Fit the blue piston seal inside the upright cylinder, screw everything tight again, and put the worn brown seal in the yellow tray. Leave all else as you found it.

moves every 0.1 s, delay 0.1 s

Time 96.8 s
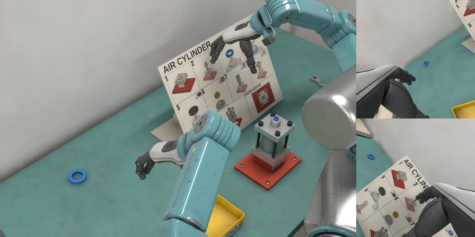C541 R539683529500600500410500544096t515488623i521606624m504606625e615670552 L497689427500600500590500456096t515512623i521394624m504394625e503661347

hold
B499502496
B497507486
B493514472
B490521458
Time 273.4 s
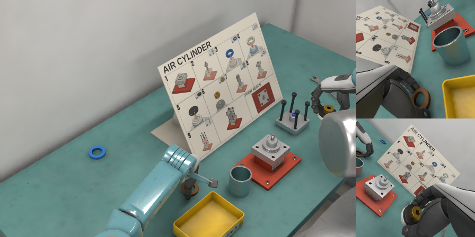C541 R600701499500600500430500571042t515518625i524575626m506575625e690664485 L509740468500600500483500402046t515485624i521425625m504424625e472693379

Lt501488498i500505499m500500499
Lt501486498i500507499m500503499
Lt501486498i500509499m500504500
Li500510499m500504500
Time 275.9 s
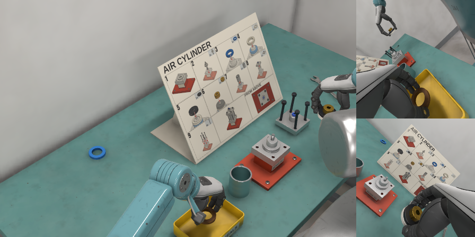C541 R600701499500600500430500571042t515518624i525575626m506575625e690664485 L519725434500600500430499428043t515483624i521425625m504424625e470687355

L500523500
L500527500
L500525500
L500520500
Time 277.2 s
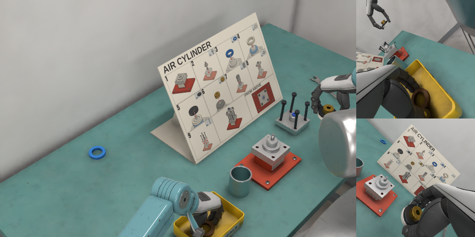C541 R600701499500600500430500571042t515518624i525575626m506575625e690664485 L519739434500600500430500428051t515487624i521422625m504420625e470692354

Li500493500
Li500496500
Lm500498501
Li500499500
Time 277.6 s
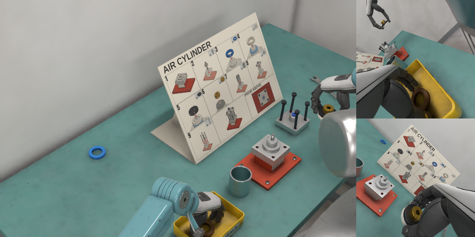C541 R600701499500600500430500571042t515518624i525575626m506575625e690664485 L519739434500600500430500428062t515491624i521412625m504417625e470692354

Li500501500
Li500504500
Lm500497500
L500497500
L500489500
L500478500m500500501
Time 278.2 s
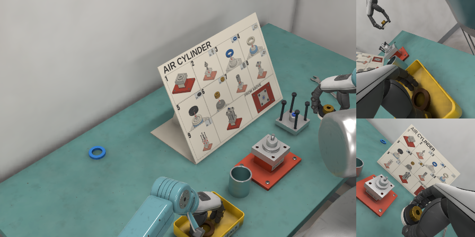C541 R600701499500600500430500571042t515518624i525575626m506575625e690664485 L519738434500600500430500428061t515491624i521415625m504414625e470692354

L500468500m500501500
L492467507500495500500t501502500i500499500m500499500
L478472520500486500500m500499500
L464483531500478500500m500499500e499491509
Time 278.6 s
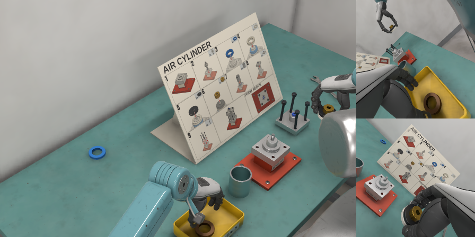C541 R600701499500600500430500571042t515518624i525575626m506575625e690664485 L516726436500600500434500425062t515492624i521415625m504414625e470689355

L456494538500473500500i500499500
L451501541500471500500
L450504543500470500500
L450505543501470501500
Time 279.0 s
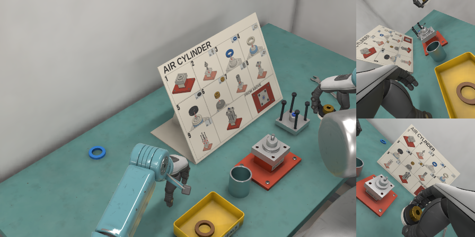C541 R600701499500600500430500571042t515518624i525575626m506575625e690664485 L497723452501600499467499405064t515493624i521414625m504414625e470687360

L450506543501470501500e502498528
L450506543501470501500e503497530
L450505543501469501500e505498534
L451506542501470501500e508499539
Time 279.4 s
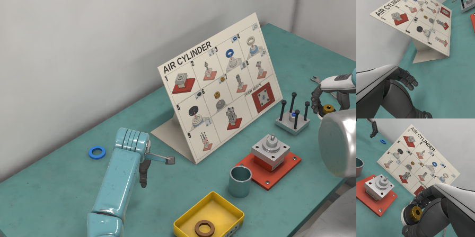C541 R600701499500600500430500571042t515518624i525575626m506575625e690665485 L474726471501600499516499401064t515493624i521414625m504413625e471686376

L453505540500471501500
L458504536500474502500
L463505533501477502500
L468504528501481502500
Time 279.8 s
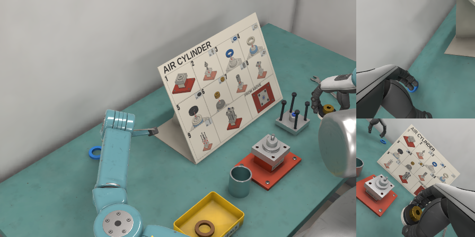C541 R600701499500600500430500571042t515518624i525575626m506575625e690664485 L456727487501600499551499414064t515493624i521414625m504413625e476686394

L474503522501485501500
L483502514500490501500
L492502507500495501500
hold
